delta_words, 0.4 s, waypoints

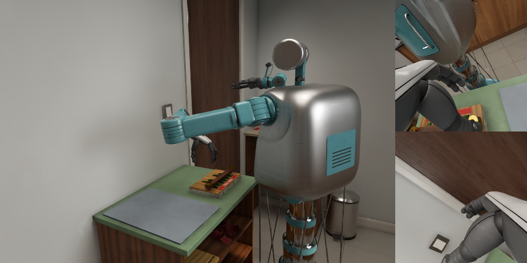R 208 108 1525, -98 3 -17, -16 23 96, 96, tips 15 -12 123, 21 106 124, 4 106 125. L 9 421 1208, -3 99 -16, -98 0 18, 70, tips 15 -4 124, 24 -89 126, 6 -89 125. Base. Camera 615, -1 23 97, 100 4 0

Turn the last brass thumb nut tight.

R right 0 L left 20 up 7 near 28 tipnear 2 ccw 11 open 1t500500500i500500500m500500500 B500500500
